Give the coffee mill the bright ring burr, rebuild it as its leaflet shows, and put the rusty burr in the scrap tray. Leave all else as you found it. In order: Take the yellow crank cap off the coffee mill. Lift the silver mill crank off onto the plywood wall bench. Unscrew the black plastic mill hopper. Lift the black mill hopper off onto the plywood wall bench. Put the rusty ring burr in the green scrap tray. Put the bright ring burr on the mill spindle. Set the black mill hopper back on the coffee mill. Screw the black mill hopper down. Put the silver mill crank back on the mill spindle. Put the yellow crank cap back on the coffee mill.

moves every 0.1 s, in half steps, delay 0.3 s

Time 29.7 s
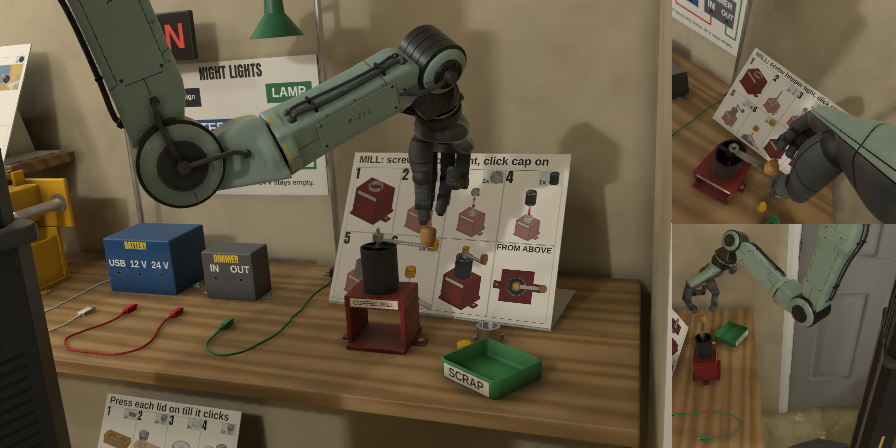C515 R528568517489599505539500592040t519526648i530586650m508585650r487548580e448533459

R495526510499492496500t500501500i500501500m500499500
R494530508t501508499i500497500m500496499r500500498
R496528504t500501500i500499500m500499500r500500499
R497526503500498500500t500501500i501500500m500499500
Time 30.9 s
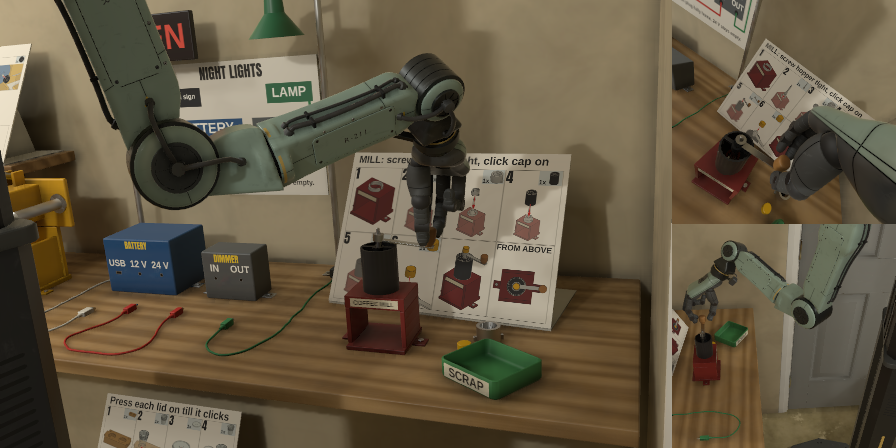C515 R526577519490599504534500594032t520531648i531583650m508582649r487548580e446533459

Rt500504500i500494500m500495500
Rt500505500i500494500m500494500
Rt500505500i500494500m500494500
Ri500494500m500494500
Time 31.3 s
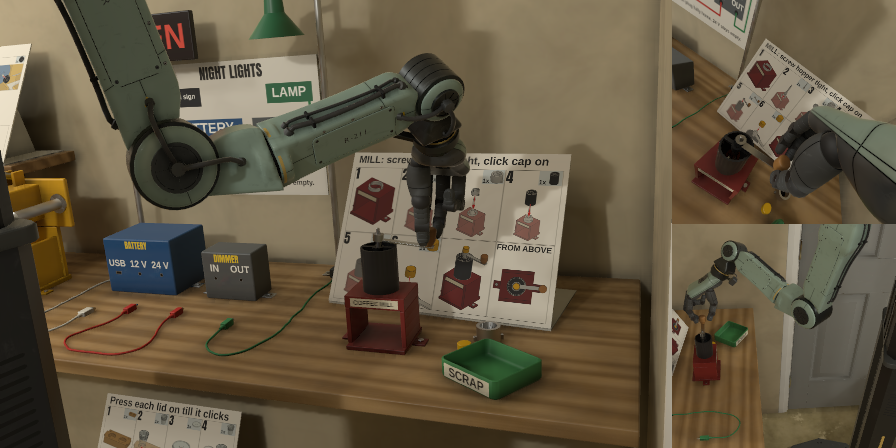C515 R526577519490599504534500594024t520534649i531577650m508578650r487548580e446533459

Rt500499500i500494500m500500499
Ri500493500
Rt500512497i499496498m500494497r500500499
Rt502528491i498490495m499486495r500500497
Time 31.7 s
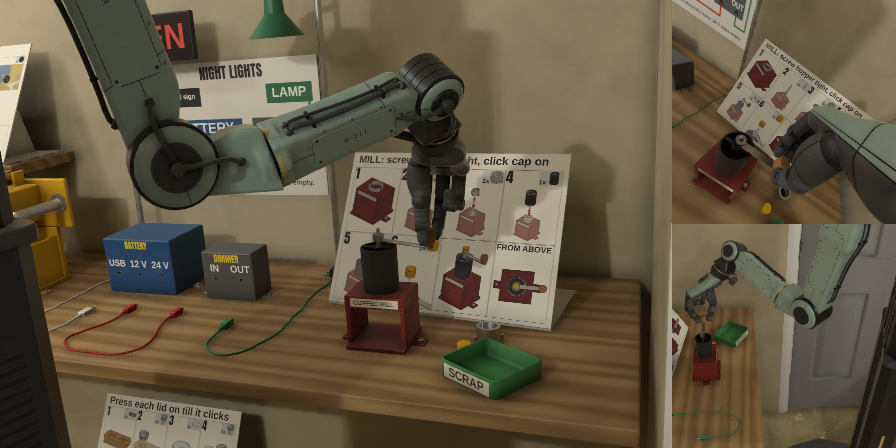C515 R526577519490599504534500594018t520536650i531571651m508574651r487548580e446533459

Rt503531490i498490495m499486495r500500496
R500500500499500499500t503530489i498488495m499485494
R499496501499500496500t503531488i497487495m499484493r500500497
R499494501497500491500t504533487i497486494m499482492r500500497
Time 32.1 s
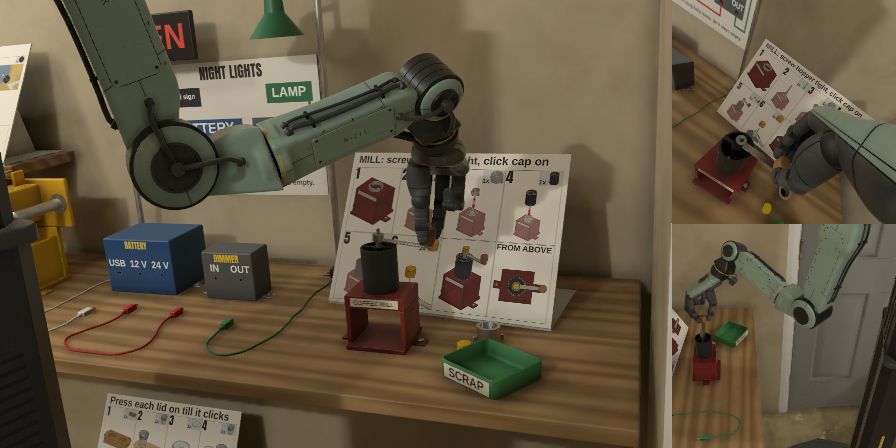C515 R526577519490599503534500594014t520538649i531569650m508573650r487548577e446533459

R497490503496500490500r500500497
R497486503496500490500t504534486i497485494m500481492r500500497
R499480501t505538483i496484493m499479490r500501497
R500472500t506542480i496482492m499477488r500501497
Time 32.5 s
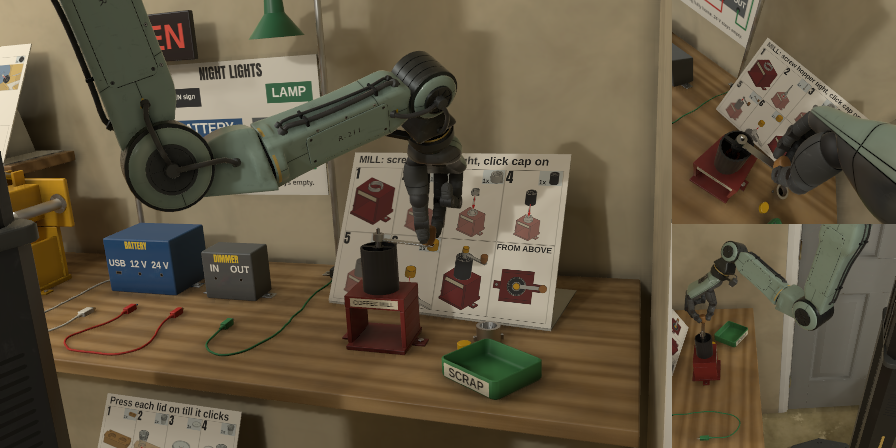C515 R526576519495600502534500594013t520539649i531569649m507573650r487549574e444534459

R501466499t505535485i497485494m499480490r500501497
R497468494t504531487i497487495m500481491r500501497
R488486476500502500500t503530489i496488496m498482492
R480508453r500502499
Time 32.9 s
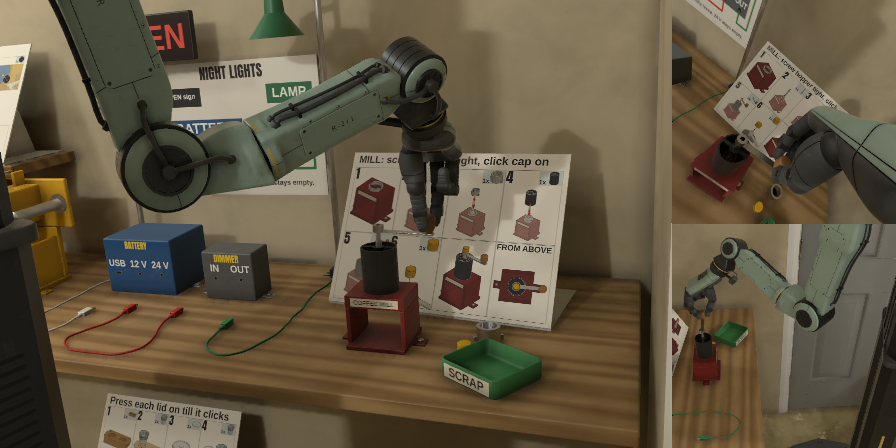C515 R526571519498600501534500594012t520540649i531568649m509574650r487549570e443534459

R472536436500502500500t503532487i497486494m498481491
R471558431t503530489i498487495m499482492
R472576438499502499500
R476588446
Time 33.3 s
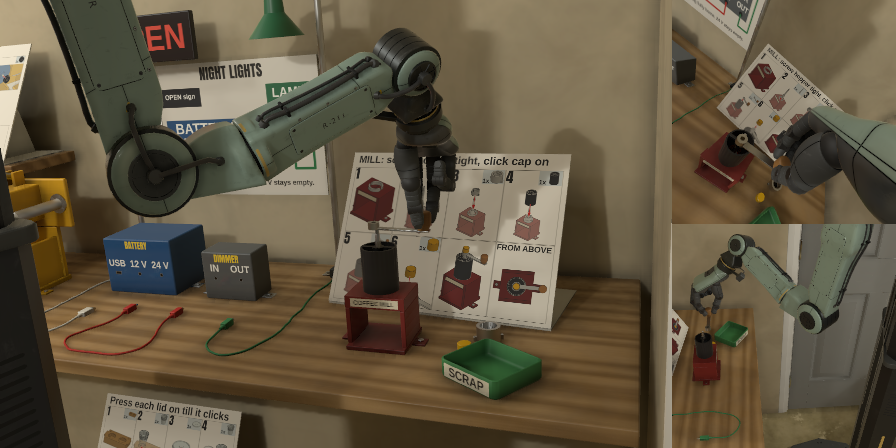C515 R522571510499600501536500593013t520539649i531569650m508574650r487551568e437535456

R480592453499502499500t504534486i496486494m499480490
R481596457t504538483i496484493m498478489
R481596460499502499500t505541481i496482492m498476488
R483594461499504499500
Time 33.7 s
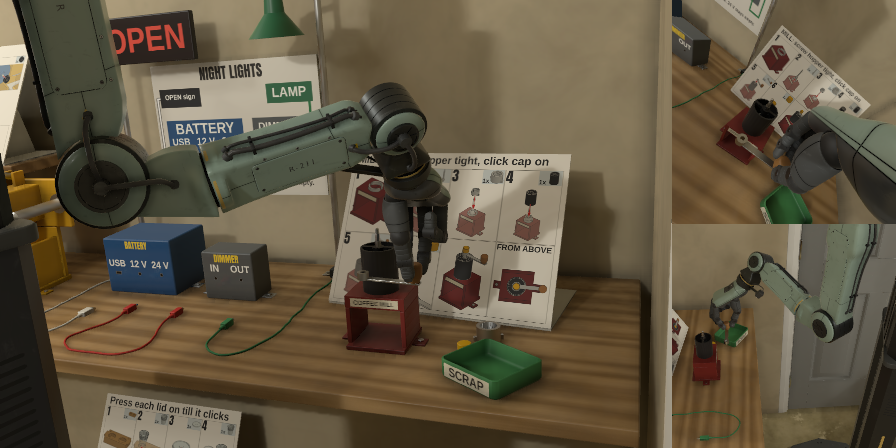C515 R517590497499600501537499593013t520539649i532568650m509574650r487552568e426536452

R487582471
R492566483m500476487
R497548491
R500532497
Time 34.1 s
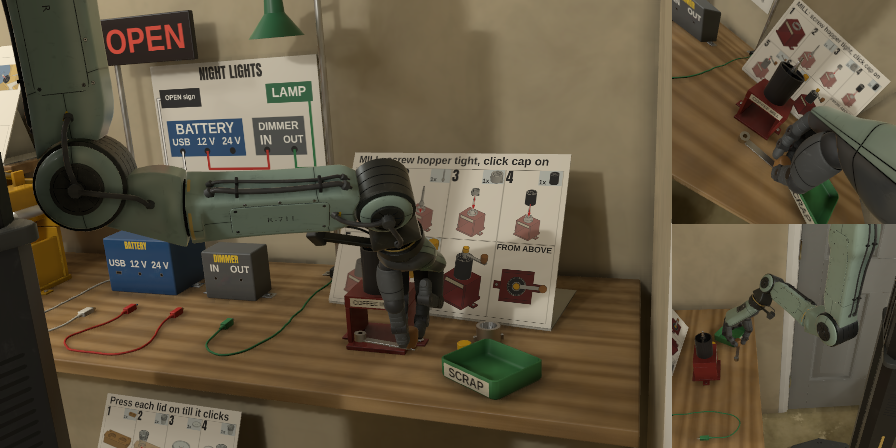C515 R514608490500600501538500592011t521540648i532567649m507573650r487552568e423536452

R500516500
hold
hold
Rt501521493i497491497m500487495
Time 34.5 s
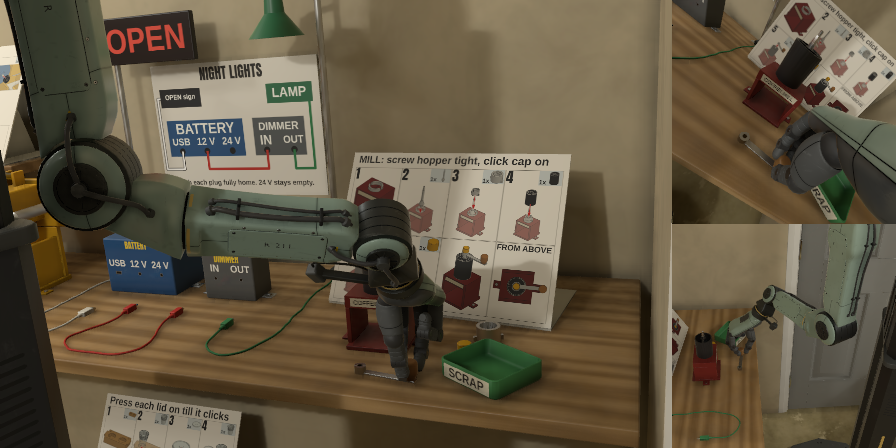C515 R513617488500600500539500592011t521540648i532567649m507573650r487552568e424536452

Rt501500500i500499500m500499500
Rt500499500i500501500m500501500
hold
Rt500500499i500501500m500501500
Ri500501500
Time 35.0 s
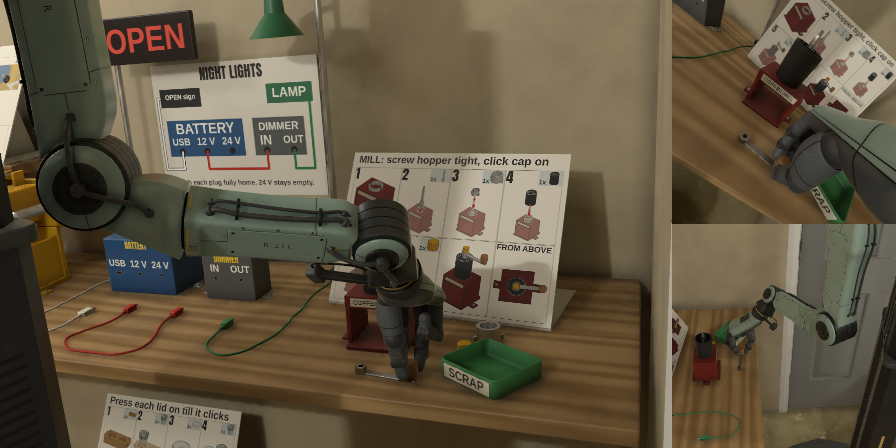C515 R513617488501600500539500592013t521539649i532568649m507573650r487552568e424536452

Rt500496500i500506500m500504500r500500501
Rt499492500i499512500m501509499r500498505
Rt498489500i499515500m501513499r500497508
Rt498490500i499513500m501511500r500497508
